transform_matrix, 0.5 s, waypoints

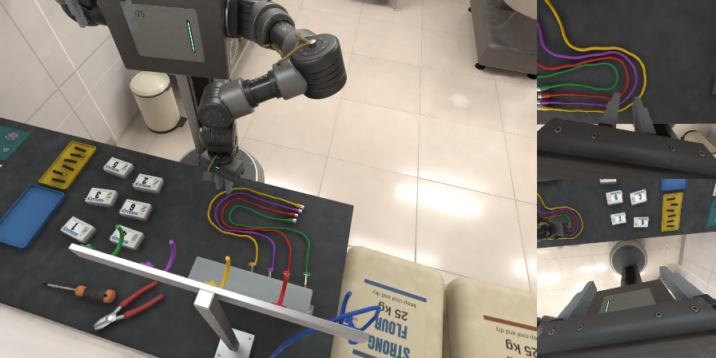R 314 -43 466, 0 0 -100, 0 -100 0, 110. L 484 227 95, 14 -2 -99, -37 -93 -4, 23. Base. Camera 953 410 879, -55 -6 -83, -14 99 2
right matrix: 1.000 -0.001 0.000 0.314 -0.001 -1.000 -0.001 -0.043 0.000 0.001 -1.000 0.466; gripper: 0.110
left matrix: 0.920 -0.366 0.138 0.484 -0.367 -0.930 -0.017 0.227 0.134 -0.035 -0.990 0.095; gripper: 0.023
base: 0.000 0.000 0.000

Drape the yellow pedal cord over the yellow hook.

right matrix: 1.000 -0.001 0.000 0.314 -0.001 -1.000 0.000 -0.043 0.000 0.000 -1.000 0.466
left matrix: 0.852 -0.524 0.002 0.448 -0.524 -0.852 -0.002 0.193 0.003 0.001 -1.000 0.055
